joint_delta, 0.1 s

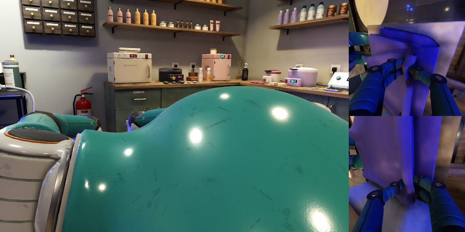R joints 117 28 -87 37 -65 106 -146, 560 -86 680, -55 -1 -84, 84 1 -55, 3, tips 0 -10 144, 12 10 145, -12 10 145. L joints 118 32 -92 42 -60 103 36, 554 92 680, -55 -1 -83, 83 1 -55, 2, tips 0 9 143, 12 -11 146, -12 -10 145. Torso joints 269. Base. Camera -178 204 1102, 86 -45 -22, -46 -89 1

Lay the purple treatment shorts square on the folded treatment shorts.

R498492499484499502489497t500519490i500485493m500486494 L497490499479499505491498t500483491i500516493m500514493 B500500500
